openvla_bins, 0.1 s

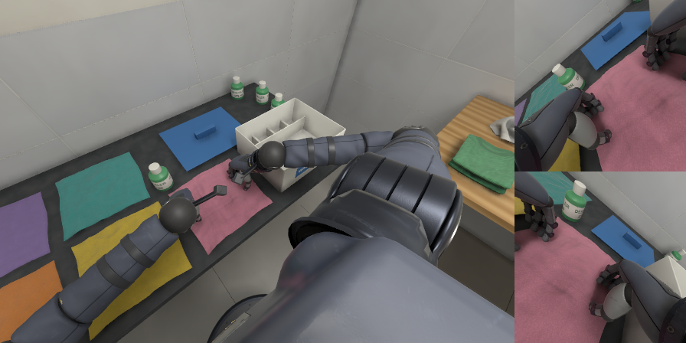R -59 38 715, -6 66 75, -72 -55 42, 40, tips 15 20 124, 21 74 125, 4 76 125, -12 74 122, -28 75 109. L -192 124 648, 7 57 82, 54 67 -51, 40, tips 15 -21 124, 21 -75 125, 4 -77 125, -12 -74 122, -28 -75 109. Base. Head -48 52. Camera 601, 0 -62 -79

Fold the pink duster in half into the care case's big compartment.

128 128 128 128 128 128 22 128 132 127 128 125 128 128 126 128 128 127 128 128 127 128 128 128 128 128 128 128 35 128 124 127 128 130 128 128 130 128 128 130 128 128 129 128 128 128 128 128 128
